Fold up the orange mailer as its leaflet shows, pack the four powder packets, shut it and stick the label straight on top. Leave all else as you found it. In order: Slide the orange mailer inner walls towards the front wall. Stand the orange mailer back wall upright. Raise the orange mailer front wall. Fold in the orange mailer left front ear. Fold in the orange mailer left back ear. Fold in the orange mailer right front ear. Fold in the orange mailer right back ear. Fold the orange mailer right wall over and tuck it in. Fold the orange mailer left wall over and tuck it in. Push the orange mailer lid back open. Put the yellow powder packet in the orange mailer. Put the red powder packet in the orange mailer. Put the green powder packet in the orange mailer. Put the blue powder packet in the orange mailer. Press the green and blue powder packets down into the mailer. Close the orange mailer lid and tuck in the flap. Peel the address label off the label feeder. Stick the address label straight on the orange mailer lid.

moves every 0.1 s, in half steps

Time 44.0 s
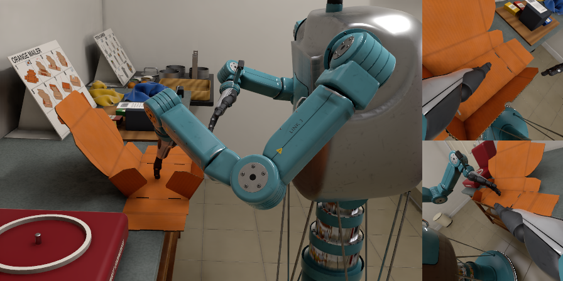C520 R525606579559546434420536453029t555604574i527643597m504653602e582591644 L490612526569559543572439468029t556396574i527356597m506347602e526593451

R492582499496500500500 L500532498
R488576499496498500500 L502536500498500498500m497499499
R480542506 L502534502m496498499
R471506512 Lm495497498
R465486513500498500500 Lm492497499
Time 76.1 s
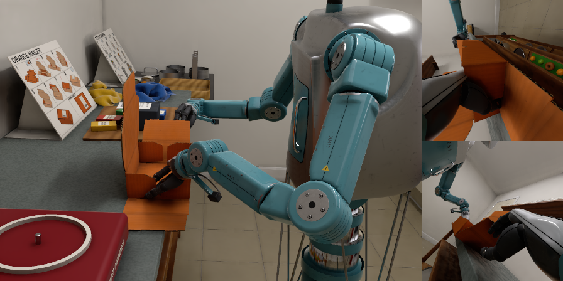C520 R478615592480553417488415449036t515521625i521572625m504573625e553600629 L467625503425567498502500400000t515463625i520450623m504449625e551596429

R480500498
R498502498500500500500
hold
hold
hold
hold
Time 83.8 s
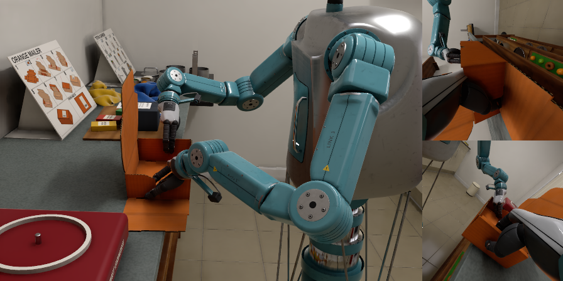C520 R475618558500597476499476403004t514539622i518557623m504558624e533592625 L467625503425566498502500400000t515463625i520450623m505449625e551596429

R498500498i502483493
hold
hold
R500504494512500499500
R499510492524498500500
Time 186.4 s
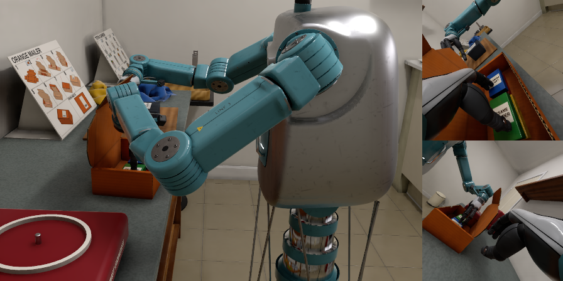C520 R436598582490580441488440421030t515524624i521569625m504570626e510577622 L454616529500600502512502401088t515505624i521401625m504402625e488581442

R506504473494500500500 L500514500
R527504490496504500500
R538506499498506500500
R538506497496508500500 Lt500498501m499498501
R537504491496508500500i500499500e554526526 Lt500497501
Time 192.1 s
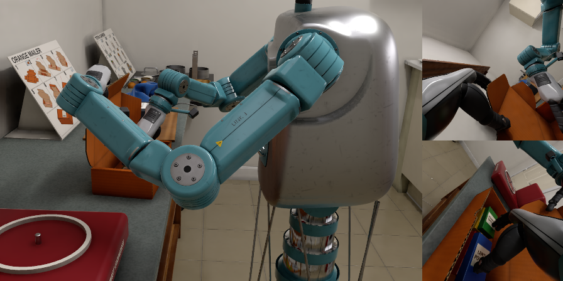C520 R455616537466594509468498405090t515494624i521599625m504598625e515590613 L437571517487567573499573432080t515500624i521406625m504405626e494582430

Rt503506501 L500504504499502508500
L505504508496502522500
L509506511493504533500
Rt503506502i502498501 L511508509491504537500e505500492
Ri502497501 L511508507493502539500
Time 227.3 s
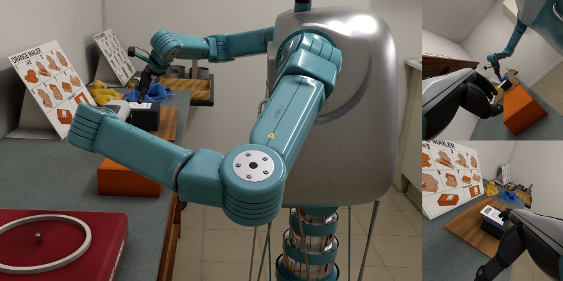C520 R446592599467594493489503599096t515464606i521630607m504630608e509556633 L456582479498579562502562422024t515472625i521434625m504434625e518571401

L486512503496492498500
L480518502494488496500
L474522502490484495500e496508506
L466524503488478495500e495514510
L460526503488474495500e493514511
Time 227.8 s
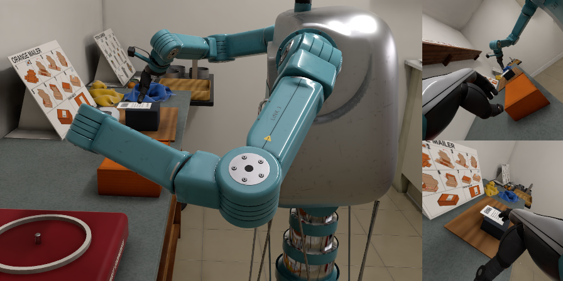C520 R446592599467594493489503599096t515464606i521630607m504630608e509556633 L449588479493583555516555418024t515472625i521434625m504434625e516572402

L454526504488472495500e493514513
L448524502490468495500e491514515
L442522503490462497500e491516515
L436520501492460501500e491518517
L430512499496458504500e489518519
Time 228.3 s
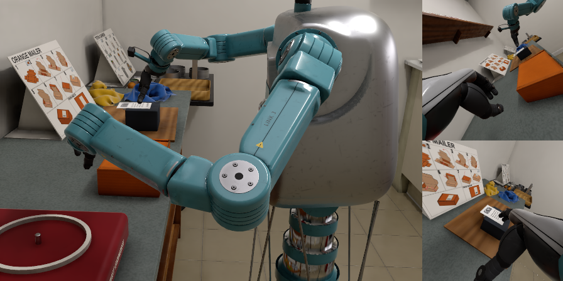C520 R446592599467594493489503599096t515464606i521630607m504630608e509556633 L434594479480588543543547423024t515472625i521434625m504434625e514576406

L430504501498458506500e488518521
L439500511501460508500
L454500530499468508500e479508520
L474500552494478506500e473500520
L487494567494484506500e467494521
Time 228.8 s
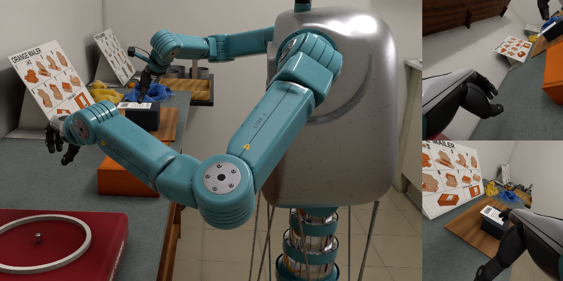C520 R446592599467594493489503599096t515464606i521630607m504630608e509556633 L421594487465587533561548437024t515472625i521434625m504434625e508579412

L496488575497488510500e467490519
L502480576501490516500e467488519
L508472580506494520500e469486518
L515466585508498521500e467484519
L523460586512504521500e467482519
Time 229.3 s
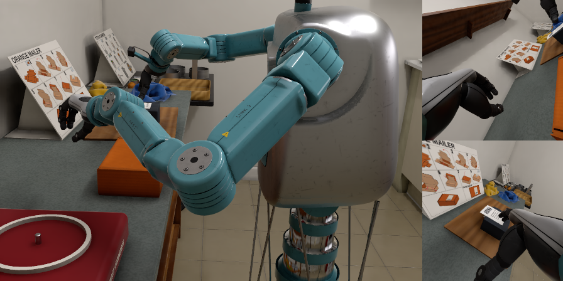C520 R446592599467594493489503599096t515464606i521630607m504630608e509556633 L422587508450580533556559442024t515472625i521434625m504434625e499576417

L533460586516508521500e469482518
L542466579516510519500e475482516
L545484563511508515500e481486512
L542500545509502511500e487490507
L539508533511500509500e490492505
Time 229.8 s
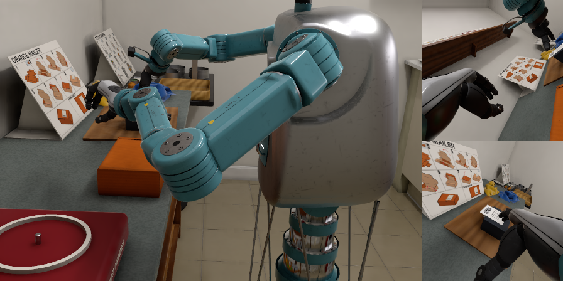C520 R446592599467594493489503599096t515464606i521630607m504630608e509556633 L431582524442569544544572446024t515472625i521434625m504434625e493572421

L540504527513500509500e492492505
L544500525515502509500e494494502
L544496525517504509500e494494502
L544494523517508509500e494494502
L544492521517510509500e494496502
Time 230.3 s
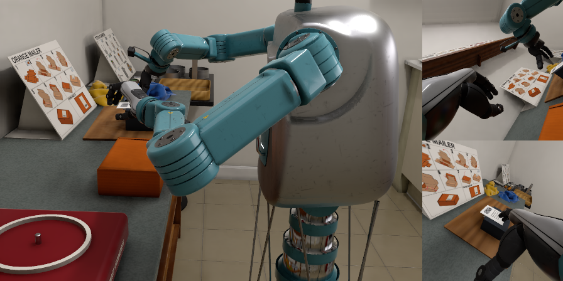C520 R446592599467594493489503599096t515464606i521630607m504630608e509556633 L444581532438556556535583456024t515472625i521434625m504434625e492570422

L543490517517510507500e494496502
L541490515516510505500e496496502
L539490513514510505500e496496502
L535490511512510503500e498496502
L527492508510508501500e498498502
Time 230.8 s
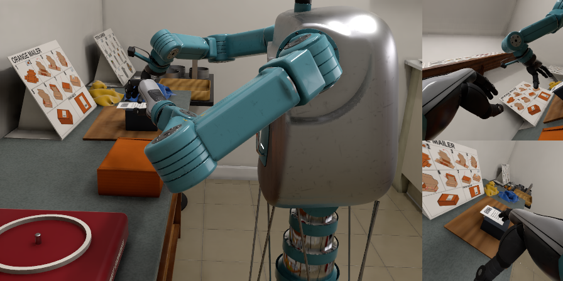C520 R446592599467594493489503599096t515464606i521630607m504630608e509556633 L454578536441545568528589465024t515472625i521434625m504434625e490569422

L520494504508506501500e498498500
L512498503e498498500
L506500502502502500500
hold
hold
hold
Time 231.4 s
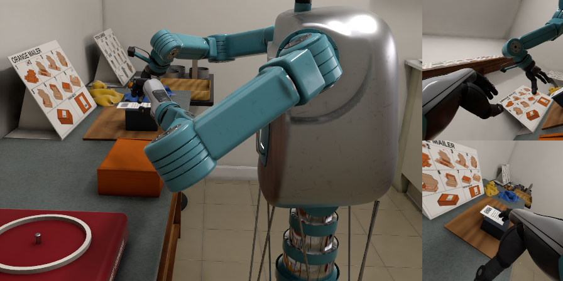C520 R446592599467594493489503599096t515464606i521630607m504630608e509556633 L457577537443542570527591467024t515472625i521434625m504434625e490569423

hold
hold
B499494503
B497482507
B496469512
B494459516
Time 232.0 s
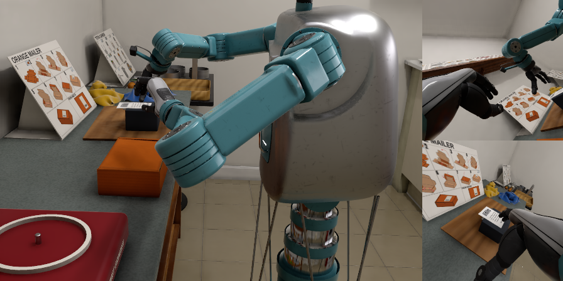C520 R447592603467594493487503599096t515464606i521630607m504630608e508556639 L458577541442542569528591468024t515472625i521434625m504434625e494569428

B493450520
B493443522
B492439524
B492437525
B492438525
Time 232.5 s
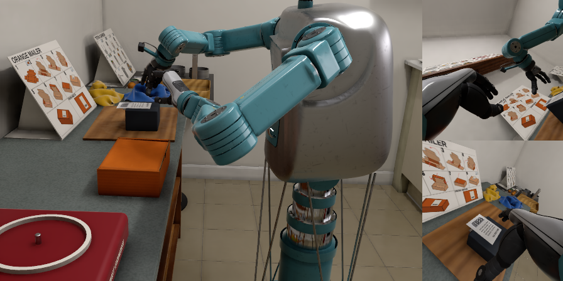C520 R447592625468594489478503597096t515464606i521630607m504630608e505556664 L464577565435542563531591471024t515472625i521434625m504434625e509569452

B493442523
B493449520
B494458517
B495468513
B497479509
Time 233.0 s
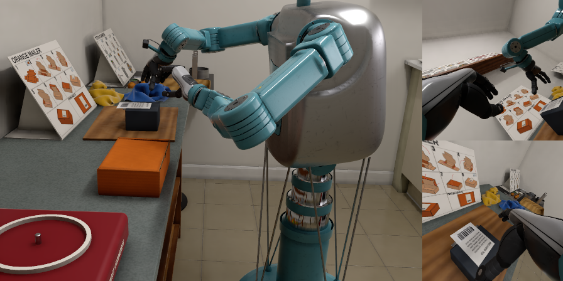C520 R446592640469594487471504596096t515464606i521630607m504630608e501556684 L467577581431543559532590473024t515472625i521434625m504434625e521569474

B499491504
hold
hold
hold
L500498502
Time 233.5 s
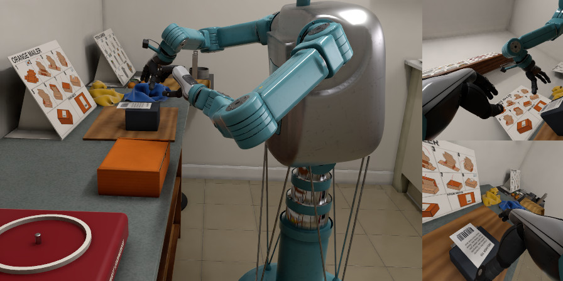C520 R446592641469594487471503596096t515464606i521630607m504630608e500556686 L467577581431543559533591473024t515472625i521434625m504434625e521569475

hold
R500500500
hold
hold
hold
hold
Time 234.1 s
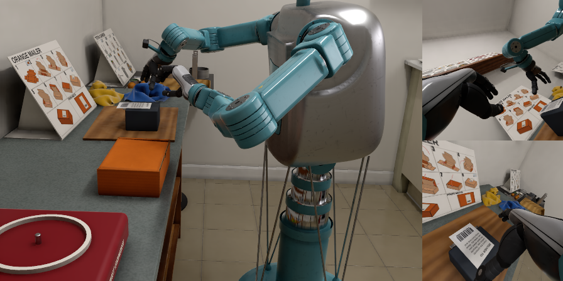C520 R446592641469594487471503596096t515464606i521630607m504630608e501556686 L467577582431542559533591473024t515472625i521434625m504434625e521569475

R498524498500514500500t500501501i500499501m500499500e493502489
R496546498500526500500t500503503i500497502m500498501e486504477
R496556498500530502500t500501501i500499501m500499500e486510473
R496554498500528502500t500503503i500497502m500498501e488514473
R498546498500518500500t499500500i500500501m500500501
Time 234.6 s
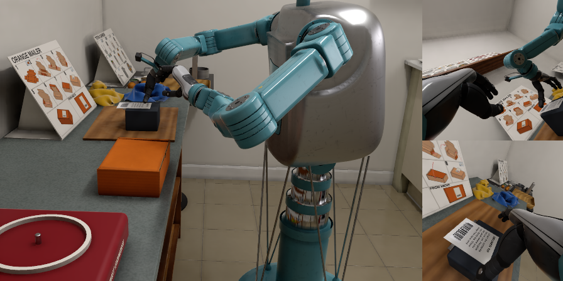C520 R445604641466594494492503600096t515466608i521628609m504628609e498558681 L467577582431543558533591473024t515472625i521434625m504434625e521569475

R498538500500508500500t500502501i500498501
R496532500t500499500i500501500
R498532500t500499499
R498530500t500499499i500501499
R498528500
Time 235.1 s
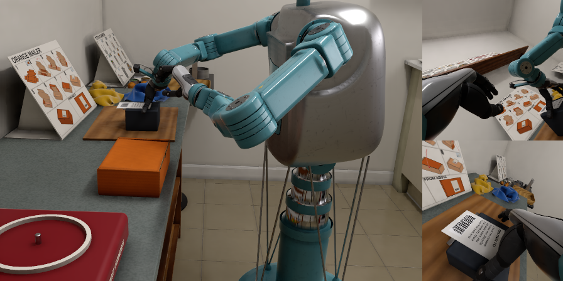C520 R444613641466594495494503600096t515465608i521628609m504629610e498562679 L467577582431542559533591473024t515472625i521434625m504434625e521569475

R498518498500500500500
hold
R500506500
Rt499501501
Rt500503503i500498502m500497503
Rt500508507i500492507m500491507
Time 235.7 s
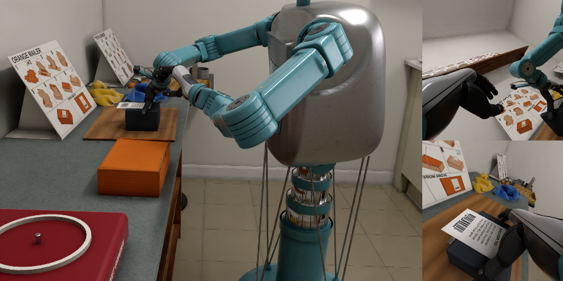C520 R444614641466594494494504600096t516465607i521628608m504629610e499563679 L467577582431542559533591473024t515472625i521434625m504434625e521569475

Rt500512509i500489509m500487509
Rt499512509i500488509m500487509
Rt499504505i500487509m500488508
Rt499497497i500489507m500488507
Rt500502499i500494502m500500499
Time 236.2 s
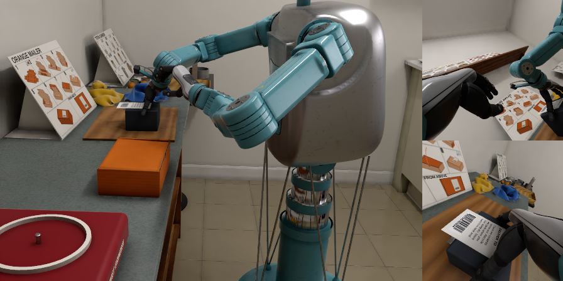C520 R444613641465594494494504600096t515469613i522618618m504611623e499563679 L468577582431542559533591473024t515472625i521434625m504434625e521569475

Rt500504501
Rt500508504i499496500m500505496
R500506498t499507504i499499500m500502499
Rt498506503i500496502m500498501
Rt498502501
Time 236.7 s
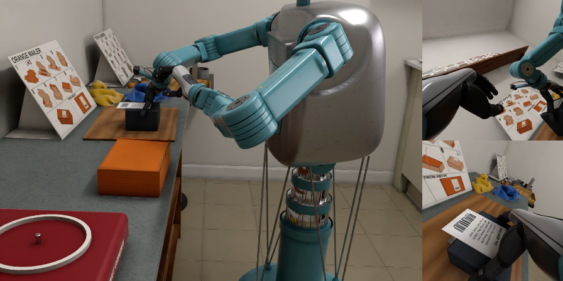C520 R444614640466594495494504600096t517474615i521616618m504614621e498563679 L467577581431542559533591473024t515472625i521434625m504434625e521569475

R500502502
Rt497499500i500493503
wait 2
R500500502500482500500
R500498504500464500500e513482535
R500498504502456500500
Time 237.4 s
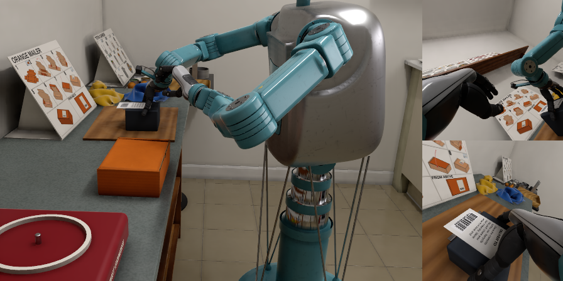C520 R444613641466594491483504598096t518473615i520615619m504612621e500561682 L467577582431542559533591473024t515472625i521434625m504434625e521569475

R498500504502454500500t495501500i501496502
R498502506500452498500
R500504506500450498500t490502500i503495502
R500506506502450500500
R500508506502448500500i505492504
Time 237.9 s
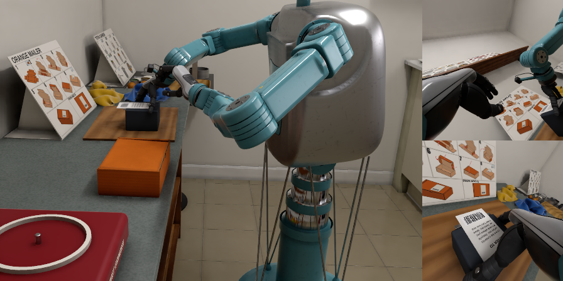C520 R443612641472594479448504585096t525472614i518618617m503613621e506558692 L467577581431542559533591473024t515472625i521434625m504434625e521569475

R498508506502446500500e533480542
R498508506502444500500e533478540
R498508504502444500500m502498501e535482537
R498508502502444502500e535486535
R498508502502444502500e530486530
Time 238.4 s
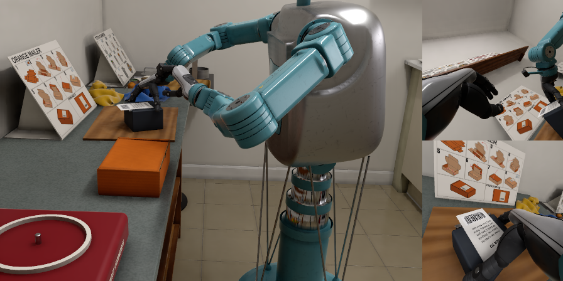C520 R443612641483594470419504558096t525472614i518619617m504613621e513553701 L467577582431542559533591473024t515472625i521434625m504434625e521569475

R498508502502442500500e528484528
R498508504502442502500i505490505m503498500
R498508504500444502500
R498510502500444502500
R498510502502444502500
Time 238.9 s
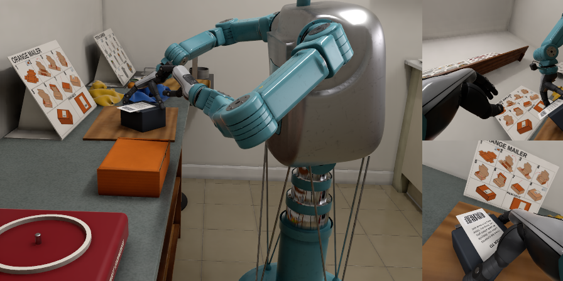C520 R443612642497594465402504520096t525472614i518619617m505614621e518550705 L468577582431542559533591473024t515472625i521434625m504434625e521569475

R498510500502442502500
R498510500500442502500
R498510500500444502500
R498510500502444502500
R498508498502444502500
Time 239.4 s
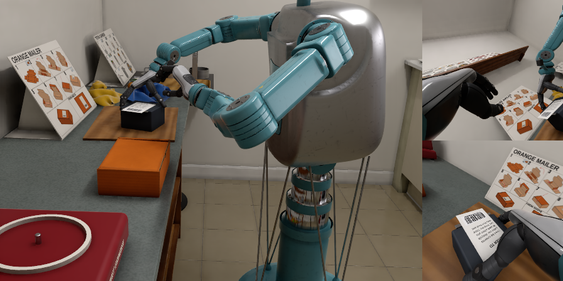C520 R442612642511594467402504480096t525472614i518619617m505614621e516547705 L468577581431542559533591473024t515472625i521434625m504434625e521569475

R498510498500442502500
R498510496500442502500
R500508494500442502500
R500508494498442502500
R500508494498442502500
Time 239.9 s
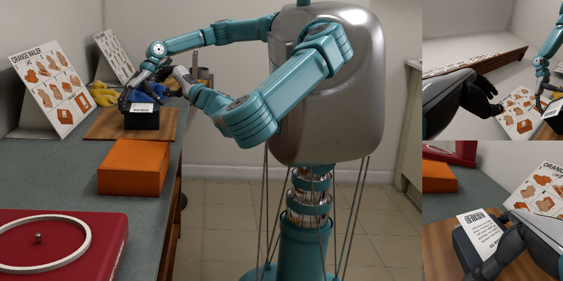C520 R441612642523594474418504442096t525472614i519619617m505614621e511551700 L467577582431542558533591473024t515472625i521434625m504434625e521569475

R502508496500442502500e461516459
R502508496500446502500e463510459
R502508496498460502500
R502508498
hold
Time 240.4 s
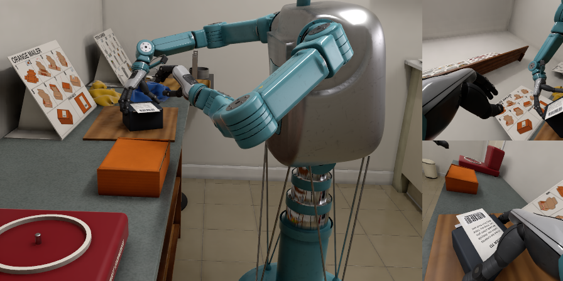C520 R441612641529594481438504422096t525472614i518619617m505614621e505552694 L468577582431542559533591473024t515472625i521434625m504434625e521569475

hold
R502506500t490502501i502492504m501498501
R502504500498490502500t496500500i501498501m500499500
R504502500496504504500t500499500i500501500m500501500
R506504502492522507500t499498499i500501499m500502499
R506504502491532509500t499497498i500502498m500502498
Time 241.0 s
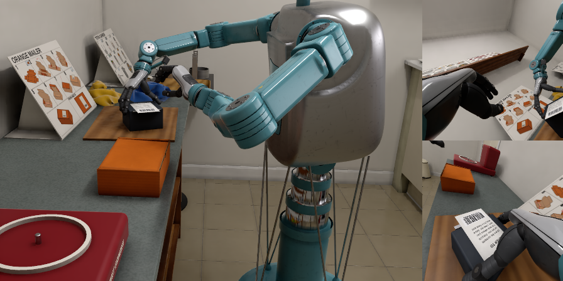C520 R441612641526594478431501427096t526471613i519621616m505615621e508552697 L467577582431542559533591473024t515472625i521434625m504434625e521569475

R506504504493538509500t499497498i500502498m500503498
R506508502494540506500t498495494i500507494m500508494
R504514502496538504500t494495494i501509492m500511491
R502512500498524502500t493496494i502507493m500511491
Rt492498496i502503497m499507494
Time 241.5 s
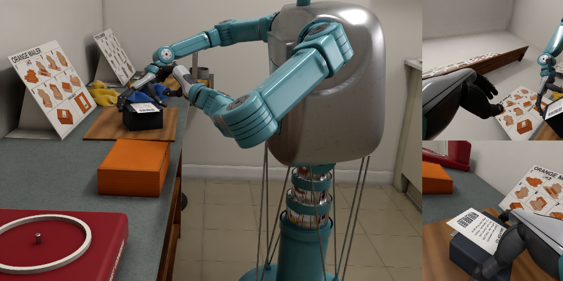C520 R442614642512594468412495453096t521462605i519629608m505626612e516550704 L468577582431542559532591473024t515472625i521434625m504434625e521569475

Rt491500497
R500506498t491500498
Rt495501500i501497502m500498502
Rt499501501i501491507m500492507
Ri500488510m500489510
